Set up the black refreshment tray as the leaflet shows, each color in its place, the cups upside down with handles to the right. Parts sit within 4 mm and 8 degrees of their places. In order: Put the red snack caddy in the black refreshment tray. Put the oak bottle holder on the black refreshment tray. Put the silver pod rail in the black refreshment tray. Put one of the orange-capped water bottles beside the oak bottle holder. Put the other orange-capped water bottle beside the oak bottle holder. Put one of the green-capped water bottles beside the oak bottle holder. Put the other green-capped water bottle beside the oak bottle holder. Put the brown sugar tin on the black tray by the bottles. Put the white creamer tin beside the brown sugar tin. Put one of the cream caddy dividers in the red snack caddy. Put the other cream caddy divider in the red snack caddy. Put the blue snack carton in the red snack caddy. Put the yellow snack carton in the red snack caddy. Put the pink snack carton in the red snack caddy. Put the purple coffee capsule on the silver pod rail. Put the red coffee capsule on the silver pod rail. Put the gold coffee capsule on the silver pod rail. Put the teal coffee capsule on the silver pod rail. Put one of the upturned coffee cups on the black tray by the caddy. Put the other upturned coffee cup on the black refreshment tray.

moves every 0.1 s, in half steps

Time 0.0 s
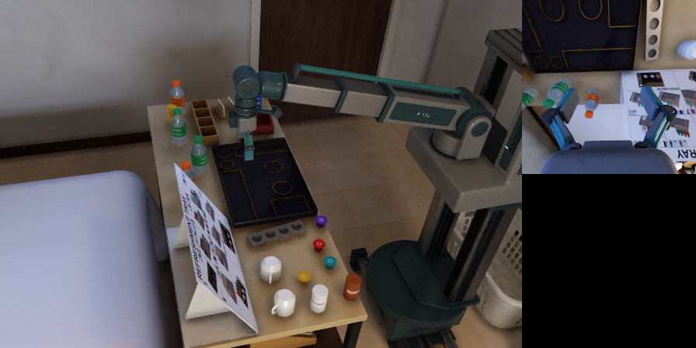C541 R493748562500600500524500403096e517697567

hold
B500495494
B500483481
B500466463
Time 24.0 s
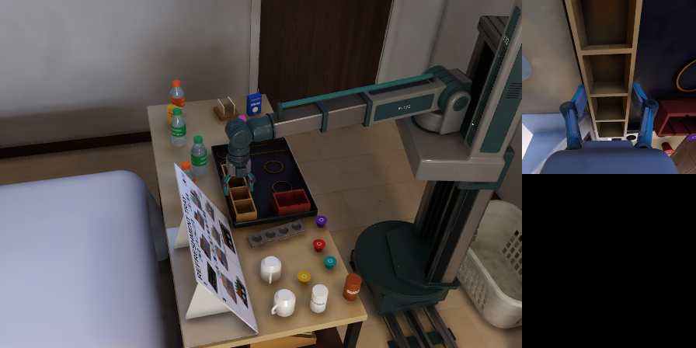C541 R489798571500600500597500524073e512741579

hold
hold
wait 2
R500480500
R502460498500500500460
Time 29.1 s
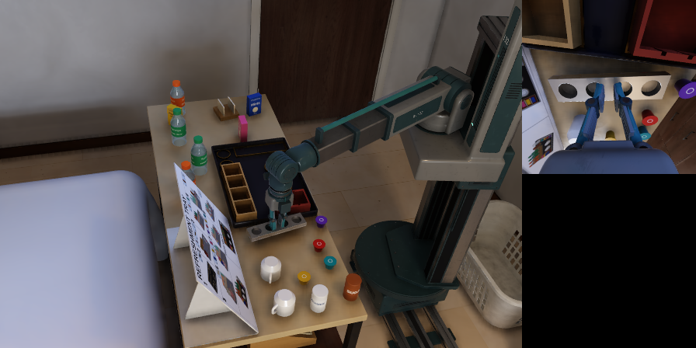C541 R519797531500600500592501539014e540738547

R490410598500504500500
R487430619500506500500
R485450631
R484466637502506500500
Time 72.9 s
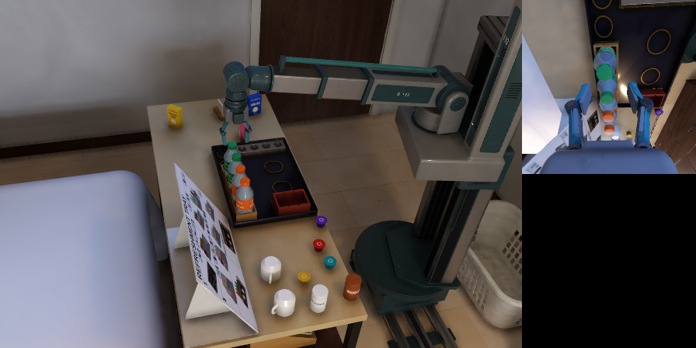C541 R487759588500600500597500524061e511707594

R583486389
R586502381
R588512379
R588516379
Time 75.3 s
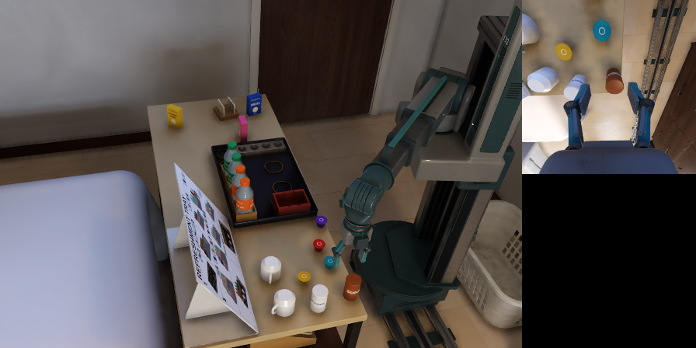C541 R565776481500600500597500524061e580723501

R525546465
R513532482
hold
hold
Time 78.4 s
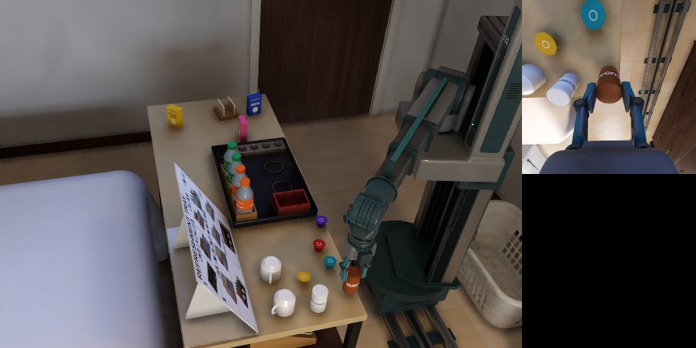C541 R568784478500600500597500524041e581729500

R436420596
R430428607
R425430613
R425432615
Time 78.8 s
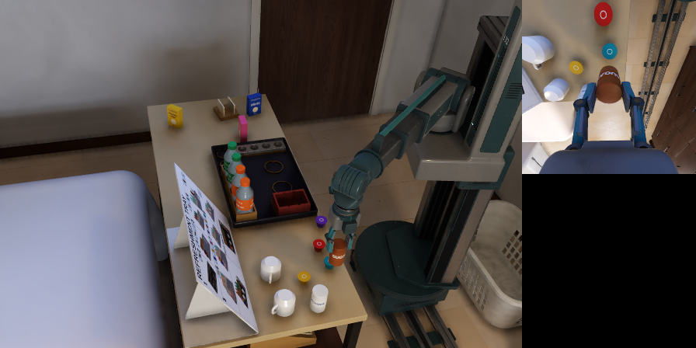C541 R559773491500600499597500524041e572718513

R423432614
R423434614
R423434614
R425434615
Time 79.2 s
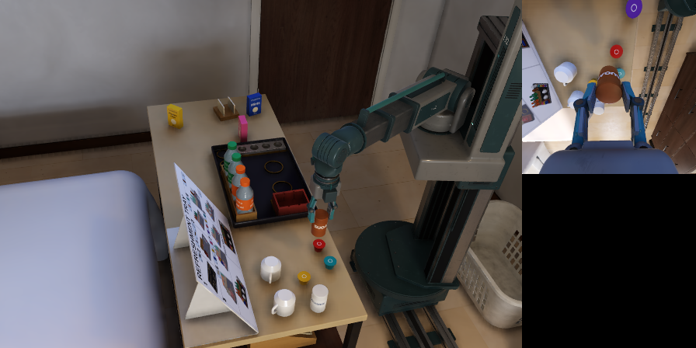C541 R546762511500600499597500524041e562709529

R425434615
R425434613
R423434612
R423434614
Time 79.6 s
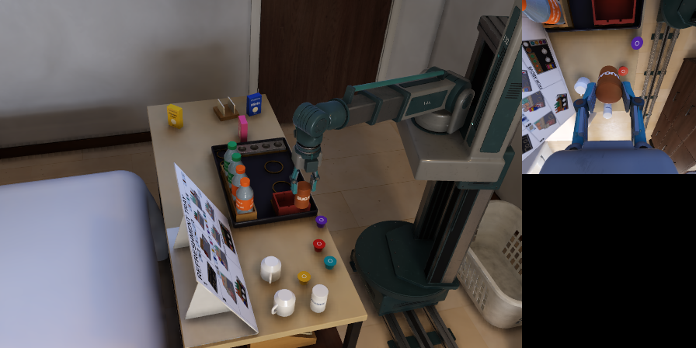C541 R534751528500600499597500524041e552701544

R423436616
R423438616
R423442616
R421446618
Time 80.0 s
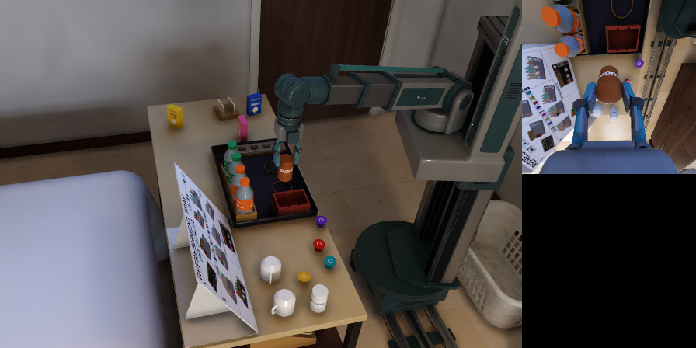C541 R522742546500600499597500524041e542692559

R420450620
R418458622
R418462622
R418472624
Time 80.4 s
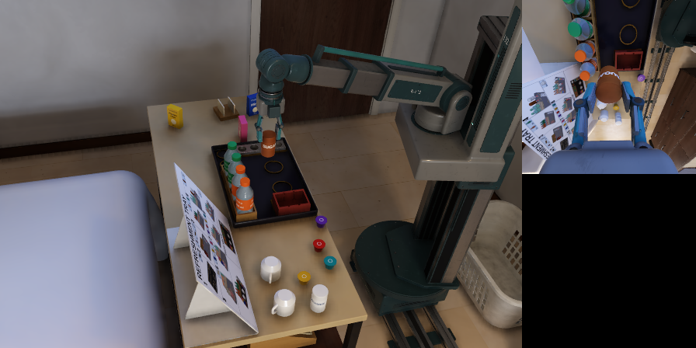C541 R511735562500600499597500524041e530686574

R418480624
R417496626
R418510624
R418532620
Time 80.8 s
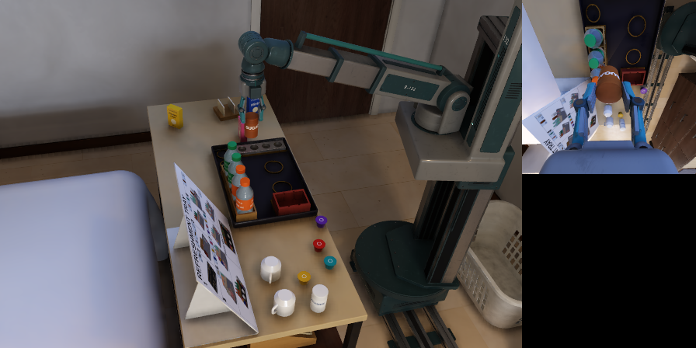C541 R496733584500600499597500524041e518684591

R423552614
R431576603
R438596592
R451614576
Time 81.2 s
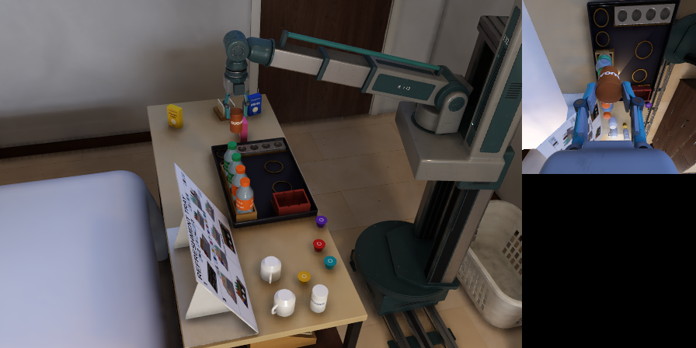C541 R485743600501600499597500524041e508693605

R459628561
R469638546
R477642533
R487640522
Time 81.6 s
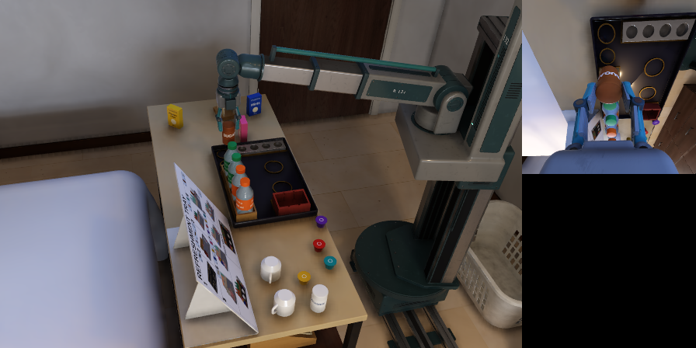C541 R479763608500600500597500524041e503711612

R492634515
R497612508
R497588504
R500556502
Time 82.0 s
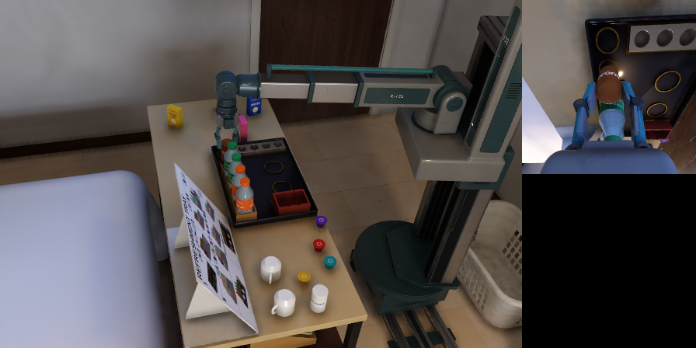C541 R478782610500600500597500524041e502727613

R500534500
hold
hold
hold
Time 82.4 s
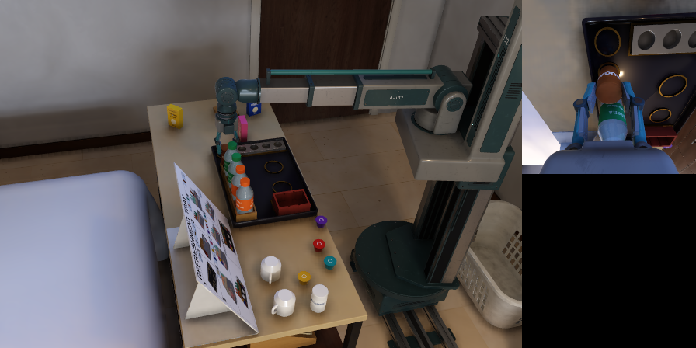C541 R478787610500600500597500524041e502731613

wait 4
R500502500
R500506502
R500512502
R500516500
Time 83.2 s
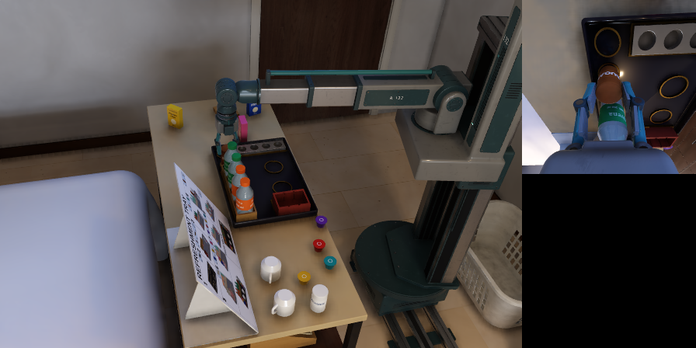C541 R478788611500600500597500524041e502731614

R500516500
R500512500
hold
R500502500
hold
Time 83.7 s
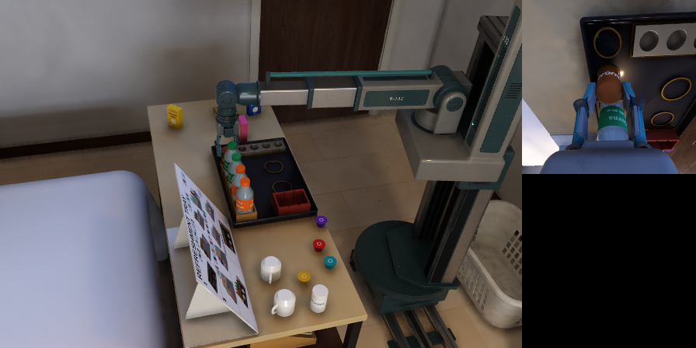C541 R478790610500600500597500524041e502733614

hold
hold
R500502500500502500512
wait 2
R500500500500500500500
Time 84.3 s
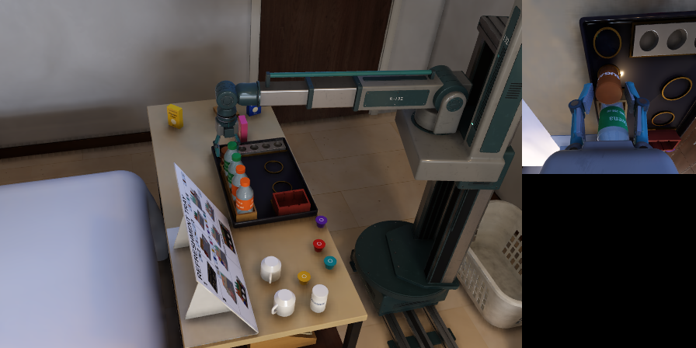C541 R478790610500600500597500523053e502733614

hold
hold
R500500500
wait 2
R500482500
R500460498500500500508
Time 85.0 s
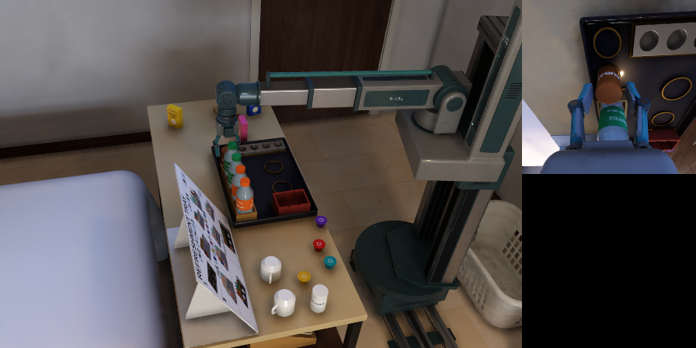C541 R478789610500600500597500523053e502733614

R503420494
R508392485
R515374466
R526370447
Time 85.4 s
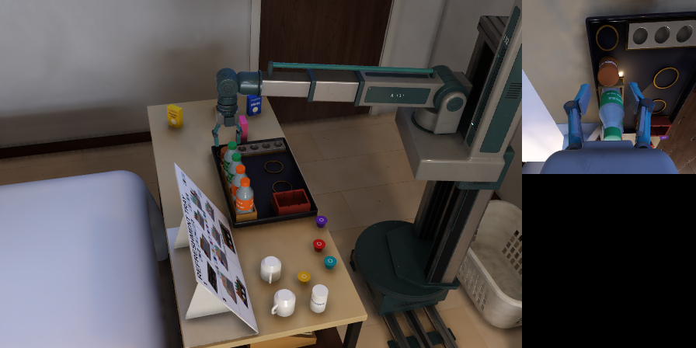C541 R478775609500600500597500524061e503721612

R538384421
R546400402
R555424383
R559442373
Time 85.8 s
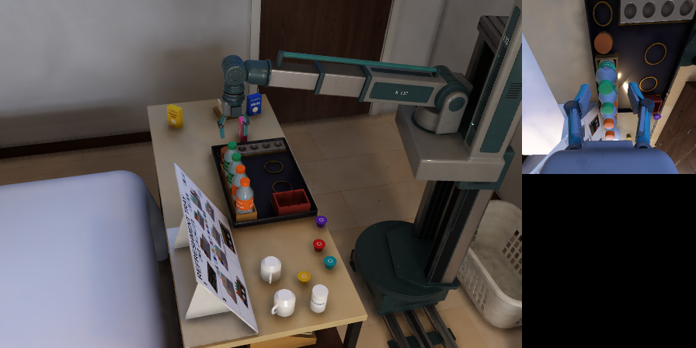C541 R485758595500600500597500523061e509706600

R562462365
R564474362
R564486360
R566496360
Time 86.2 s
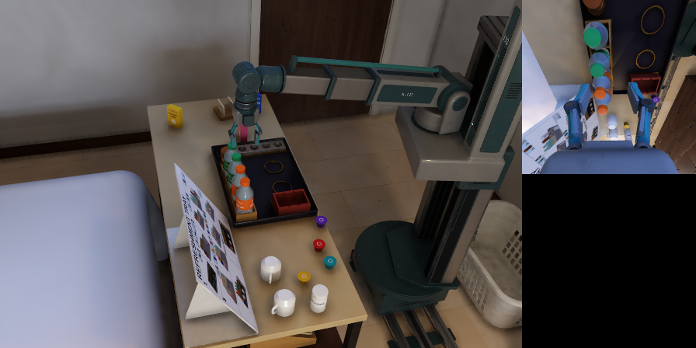C541 R495753574500600500597500523061e518702582

R564504360
R564510360
R564514360
R566518360
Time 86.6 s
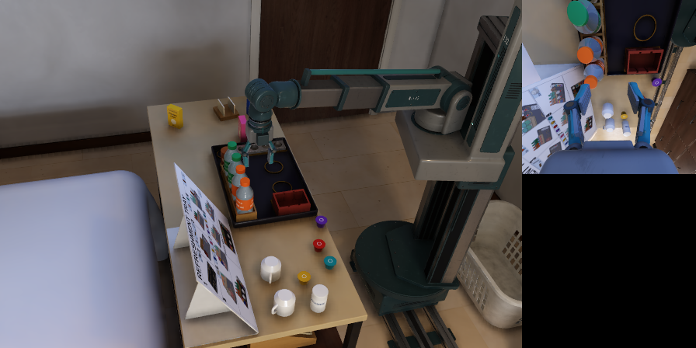C541 R503754555500600500597500523061e526703564

R566522360
R566524362
R564526362
R564528362
